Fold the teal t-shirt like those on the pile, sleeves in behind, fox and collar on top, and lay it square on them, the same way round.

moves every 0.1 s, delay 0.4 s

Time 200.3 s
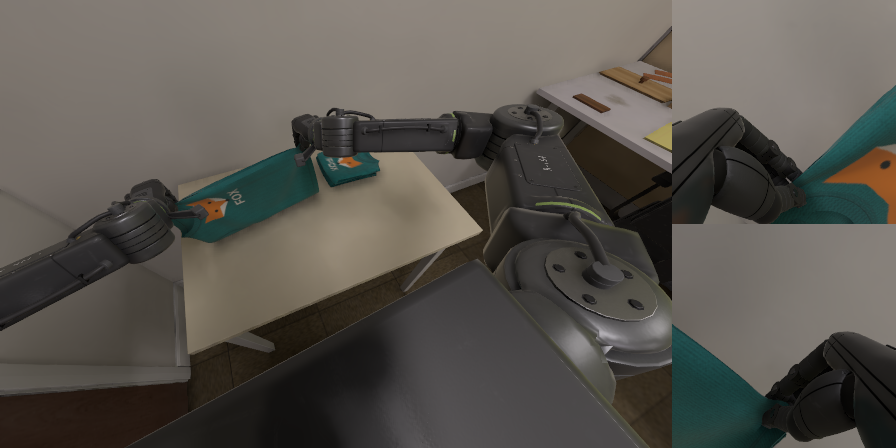C557 R478599376477591535450458576000t513532605i519544606m504543607r490538602l477540592e575563334 L410603330477591535550542424001t513470605i519456606m504456606r489461602l477460592e381566241

R509506483500504500500 L503503493500505500500
R509505483500505500500 L503503493500505500500
R509504481500505500500 L503504492500505500500
R509504480500505500500 L503504492500504500500
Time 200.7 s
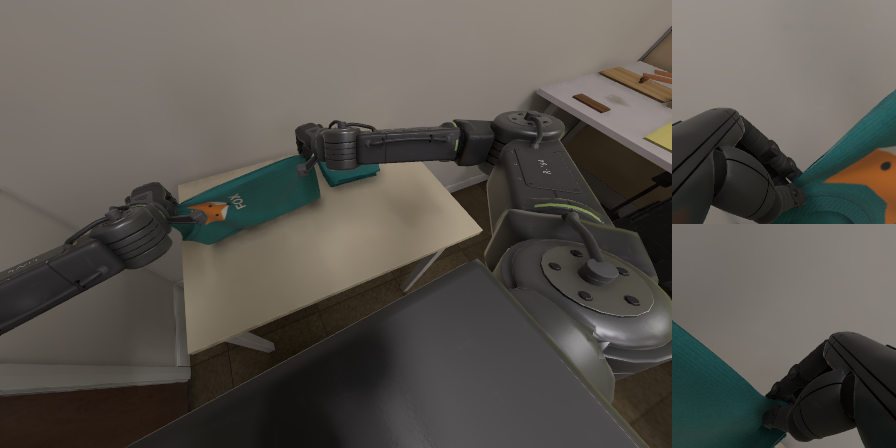C557 R480602372478591536453458577000t513532605i519544606m504543607r490538602l477540592e577565333 L410604329478591536547542423001t513470605i519456606m504456606r489461602l477460592e380566239

R509503480500504500500 L503504492500504500500
R507502485 L503503493
hold
hold
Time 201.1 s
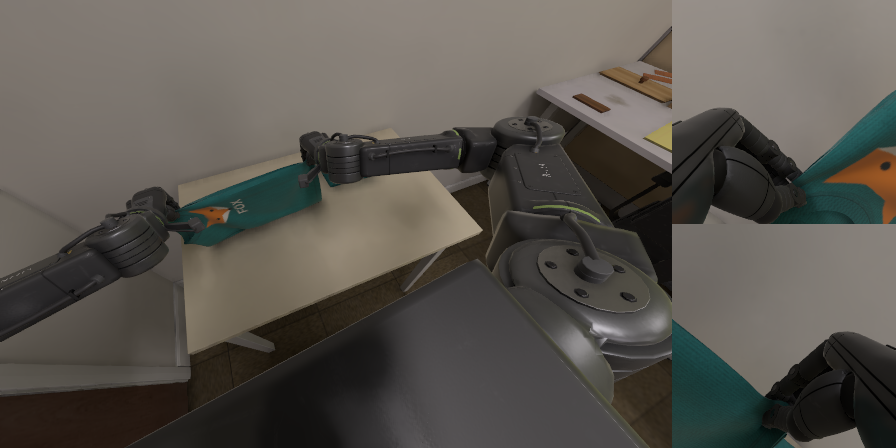C557 R483603367479591537457458580000t513532605i519544606m504543607r490538602l477540592e578567332 L411605327480591537543542420001t513470605i519456606m504456606r489461602l477460592e379566236

R501499498
hold
hold
L500499499
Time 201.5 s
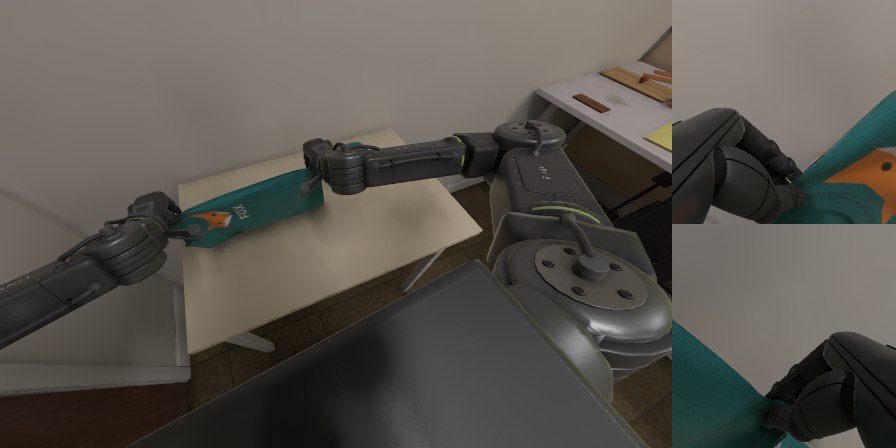C557 R485604363480591538459458581000t513532605i519543606m504543607r490538602l477540592e579568331 L412606326481591537541542419001t513470605i519456606m504456606r489461602l477460592e379567234

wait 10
Re499504499
Re500518495
Re499532490
Re498544485
Re496550481
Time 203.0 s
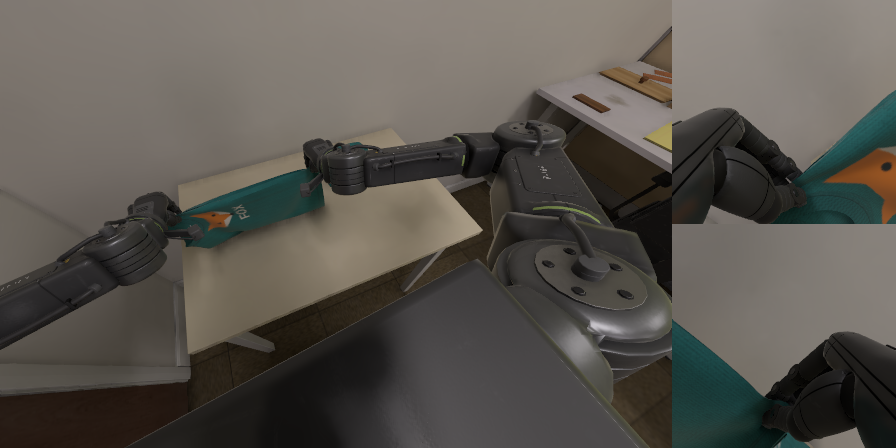C557 R485604363481591538459458581000t513532605i519543606m504543607r490538602l477540592e579568331 L412606326481591537541542419001t513470605i519456606m504456606r489461602l477460592e379567234

Re493553478
Re489555474
Re485557471
Re479558467
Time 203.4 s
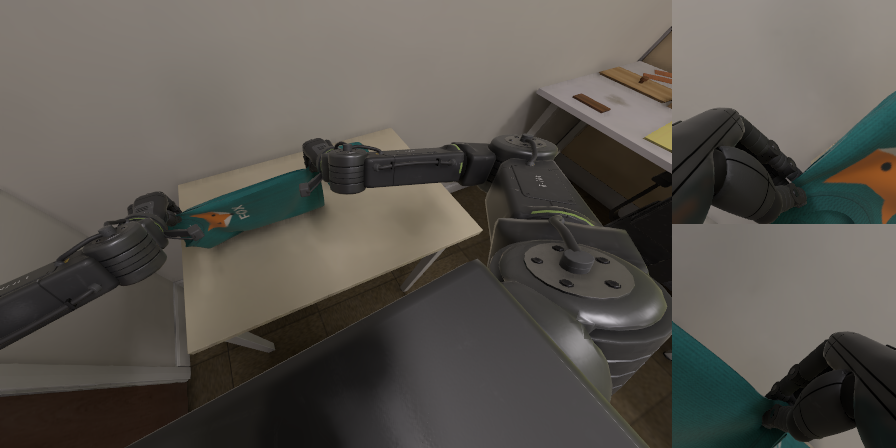C557 R485604362481591537459458581000t513532605i519543606m504543607r490538602l477540592e580575329 L412606326481591537541542419001t513470605i519456606m504456606r489461602l477460592e379566234

Re473559463
Re466558459
Re458555455
Re451552451
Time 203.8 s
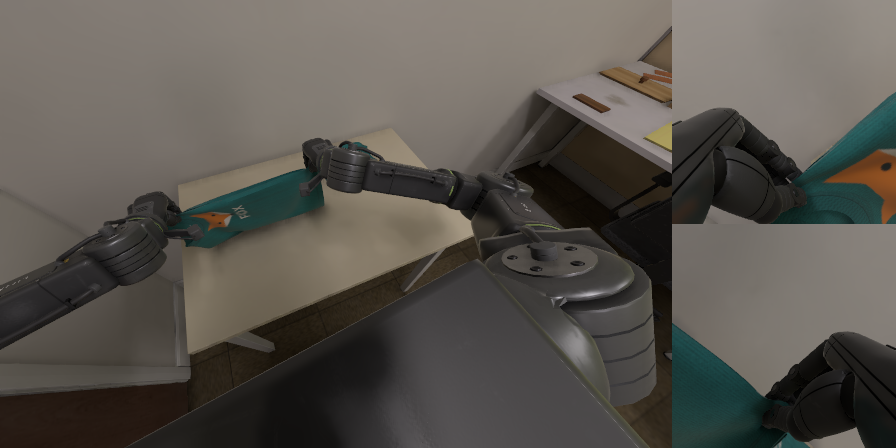C557 R485604362480591537459458581000t513532605i519543606m504543607r490538602l477540592e577591322 L412606326481591537541542419001t513470605i519456606m504456606r489461602l477460592e379566234

Re444546449
R503502497e450536453 L502501497
R505503492501502499500e467524464 L503503494501501500500
R507504486e486514473 L506506489
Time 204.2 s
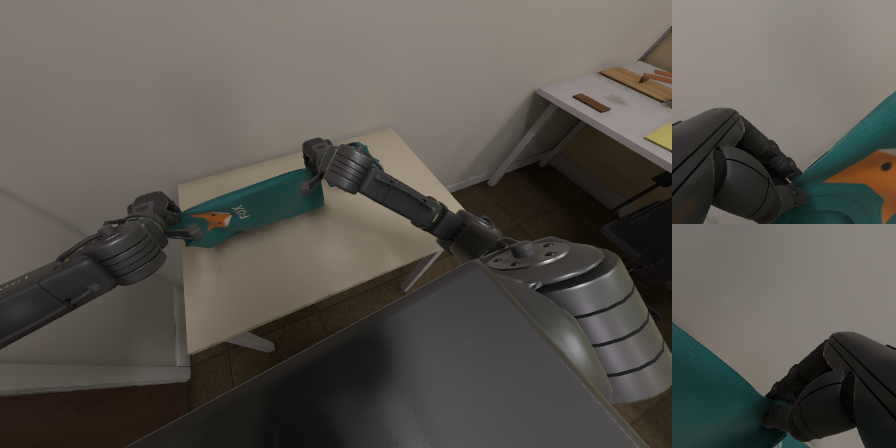C557 R485604362480591537459458581000t513532605i519543606m504543607r490538602l477540592e569609311 L412606326481591537541542419001t513470605i519456606m504456606r489461602l477460592e379566234

R509505482 L507508486500502500500
R510507479500502500500 L509510483500502500500
R511510477500502500500 L509512482500502500500
R511512477500503500500 L510515480500502500500
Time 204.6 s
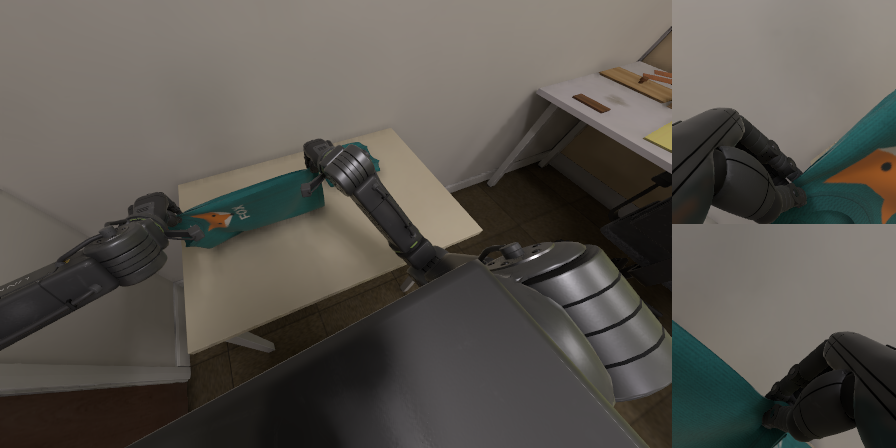C557 R486604362480591537459458581000t513532605i519543606m504543607r490538602l477540592e555621296 L412606325481591537541542419001t513470605i519456606m504456606r489461602l477460592e379567234

R512515476 L510517480e500506492
R512518477 L510519480
R512521477 L510520480500501500500
R511524478 L510521480
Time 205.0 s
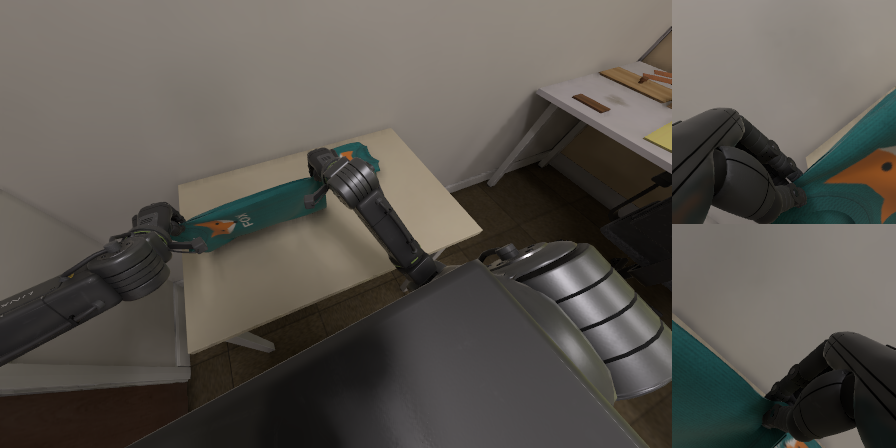C557 R488607356482591538460458582000t513532605i519543606m504543607r490538602l477540592e555624290 L414609321482591538539542418001t513470605i519456606m504456606r489461602l477460592e379568231

R511525478 L510521480
R511525479 L510522481
R511524480500501500500 L510521481
R510522481 L510519482
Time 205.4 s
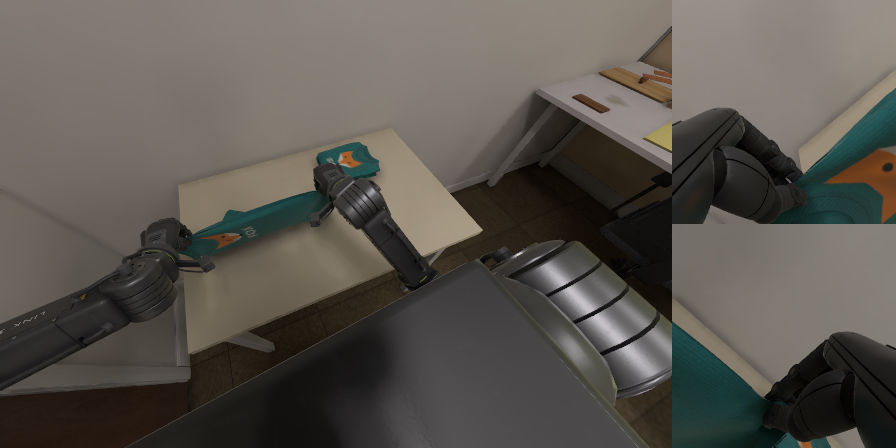C557 R492612350482591539462458582000t513532605i519543606m504543607r490538602l477540592e561626281 L417615315482591539538542418001t513470605i519456606m504456606r489461602l477460592e379571229

R509521482 L509517483
R508519484 L508516485499501500500
R507517486 L507514487
R506513489 L506511490
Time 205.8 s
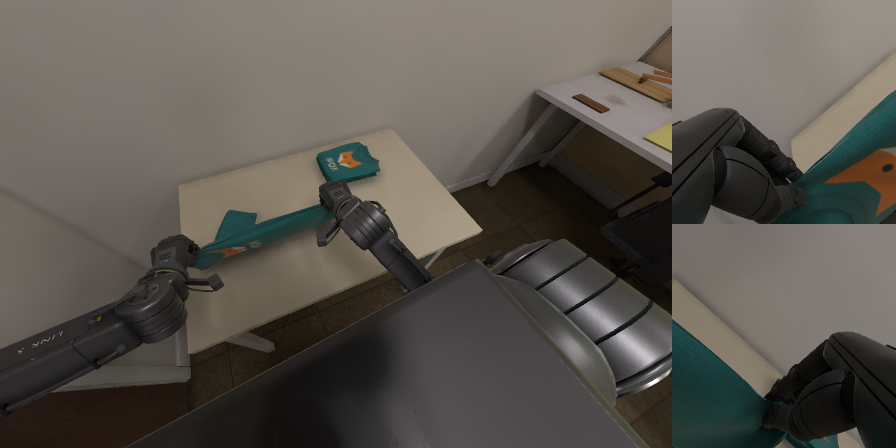C557 R494618344482591539462458582000t513532605i519543606m504543607r490538602l477540592e567626271 L420621311483591539538542418001t513470605i519456606m504456606r489461602l477460592e379574226

R504508493 L504506493e500501500
L502503496
hold
hold
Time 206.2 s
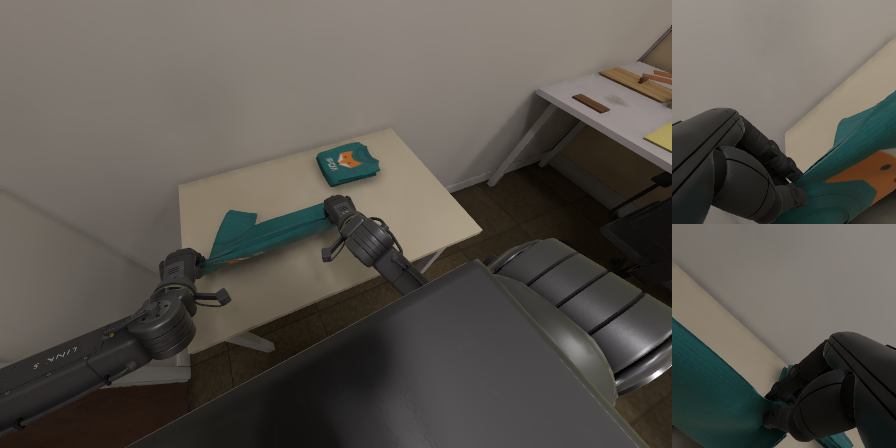C557 R497625339483591539463458582000t513532605i519543606m504543607r490538602l477540592e571625263 L422627305483591538537542417001t513470605i519456606m504456606r489461602l477460592e380577224

hold
hold
hold
hold
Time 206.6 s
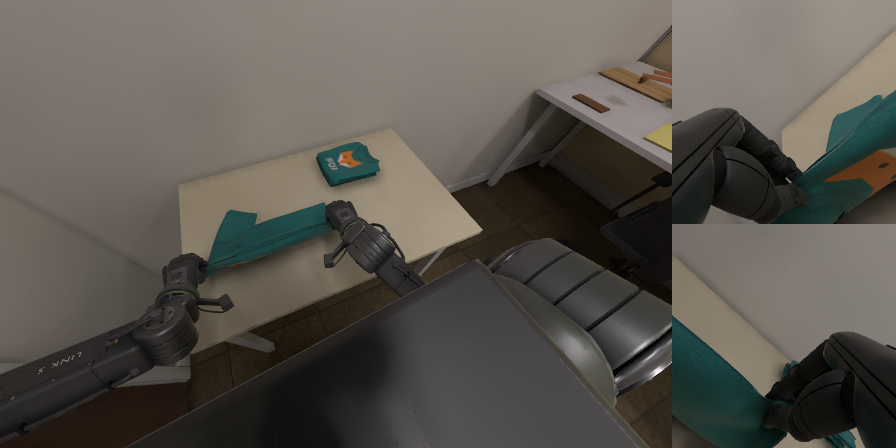C557 R498627337483591539463458583000t513532605i519543606m504543607r490538602l477540592e572624261 L423628304483591538537542417001t513470605i519456606m504456606r489461602l477460592e380578224

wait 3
R501500499 L501500499
R502503497 L502502497
R503506494 L503505494
R505509491 L505509492
R506512489 L506511489
R507514487 L506514488
R507516486 L506515487
R508517485e511492481 L507516486e506515489
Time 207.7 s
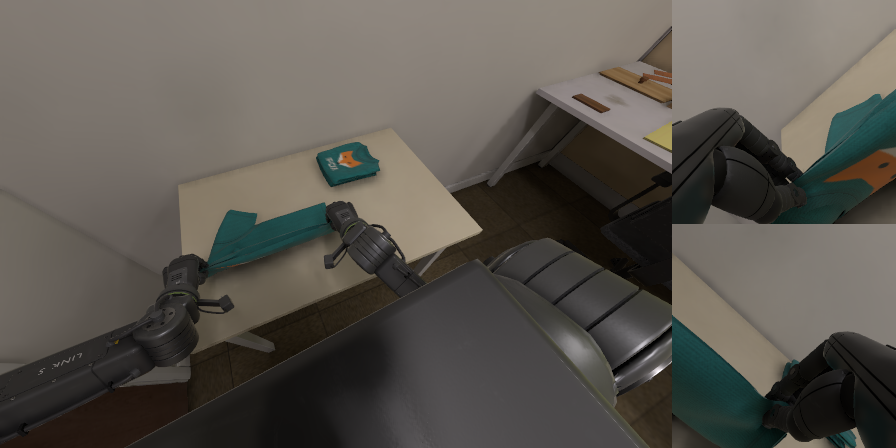C557 R498628337483591539463458583000t513532605i519543606m504543607r490538602l477540592e573624260 L423629303483591538537542417001t513470605i519456606m504456606r489461602l477460592e380578224

R508518485500501500500e510491480 L508517486e507517486
R508519485e510491480 L508517485e508519483
R508519484e508491479 L508517485e509519482
R508519484e507492479 L508517485e509518482
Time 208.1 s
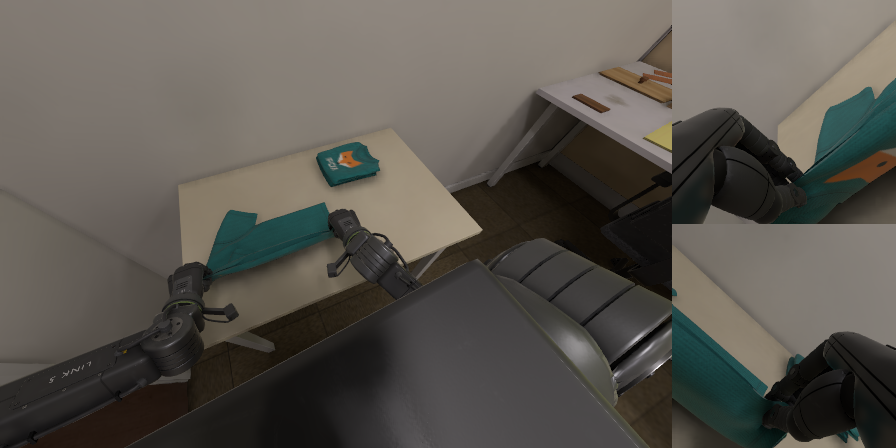C557 R500632333483591539463458583000t513532605i519543606m504543607r490538602l477540592e575623255 L425633300483591538537542417001t513470605i519456606m504456606r489461602l477460592e381580223

R508518485e506492479 L507517485501501500500e509517482
R507518486 L507516486e508514484
R507517487 L506515487e508512486
R506514489 L506514489e507511488
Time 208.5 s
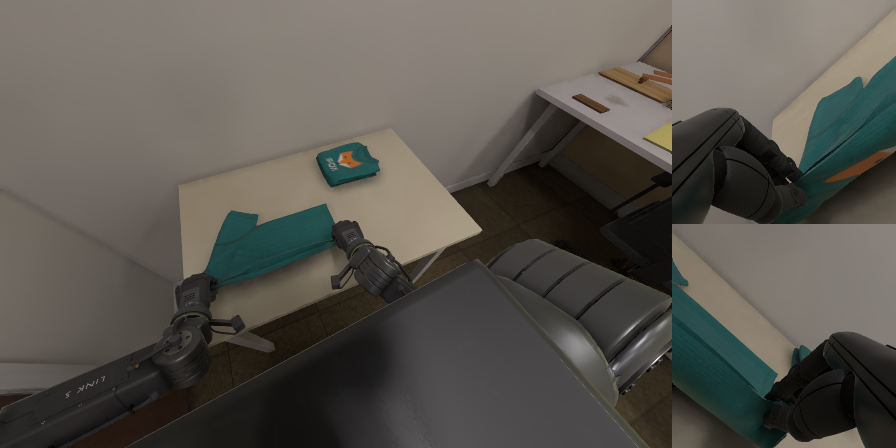C557 R502638329483591539463458583000t513532605i519543606m504543607r490538602l477540592e578620249 L427639296483591538537542417001t513470605i519456606m504456606r489461602l477460592e383586219

R505512491 L505512491e507510490
R504508494 L503508494
R502505496
hold
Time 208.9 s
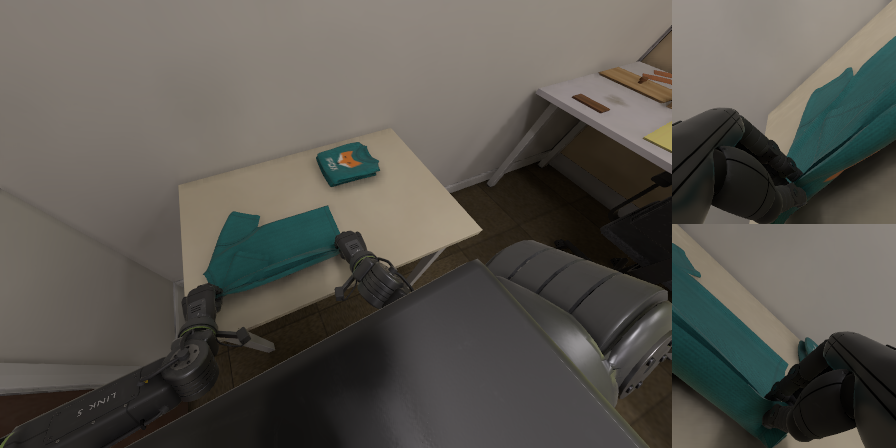C557 R504644325483591539463458583000t513532605i519543606m504543607r490538602l477540592e580618243 L429643292483591539537542417001t513470605i519456606m504456606r489461602l477460592e386590214

hold
hold
hold
hold
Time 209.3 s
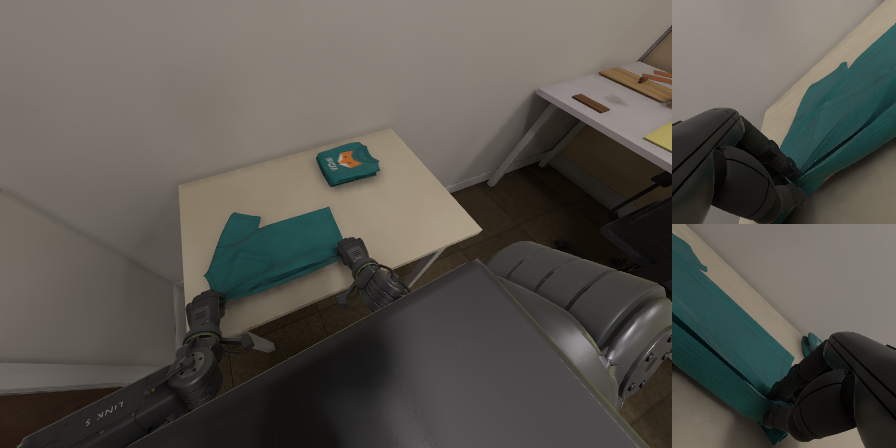C557 R505647323483591539463458583000t513532605i519543606m504543607r490538602l477540592e580616240 L430647290483591539537542417001t513470605i519456606m504456606r489461602l477460592e387593211

L501500500
hold
hold
L501500500
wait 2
Rt504532483i496481491m500490494r499503501l499502501 Lt504469484i497519491m500509495r500498501l499498501
R501499499499500500500t501510495i498499498m499506498r499514502l496512503 L501498499499500500500t501488495i499499499m499494499r499490502l496489502e502502496
R501498499t500483500i499520500m499523499r499526502l497525502 Lt500513500i500480500m499481500r499472501l498474501e503503494
Rt500474500i499524500m500525500r500527500l500527500 L501497499t500524500i499475499m500474499r500471499l501471499
R501498499499500500500t500471500i499521499m501518499r501520498l502519498 L501498498499500500500t500529500m501477499e503503493
R501498499t500485499i499514498m501510498l502509498 L501497498499500500500t500516500i499487499m501488499r501490498l502490498e503503493
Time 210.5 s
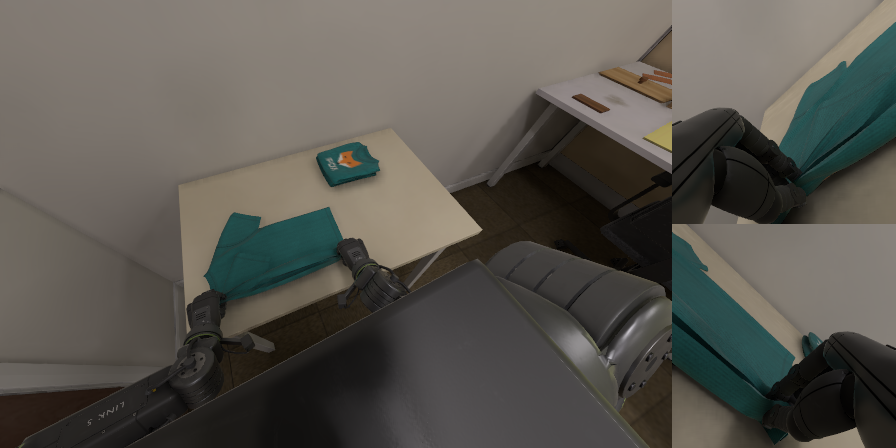C557 R505647322483591539463458583000t513532605i519544606m504543607r489539602l477541592e580616239 L430647290484591539537542417001t513470605i519456606m504456606r489461602l477459592e388593211

R502498498499500499500t500492499i500506499m500505499r501505499l502505498 Li500495500m500497500l501496499e503503493
R502498498499500499500t500494500i500502500m500503500 L501498498499500500500t499504500
hold
R501498499499500499500t499496500 L501498498499500499500
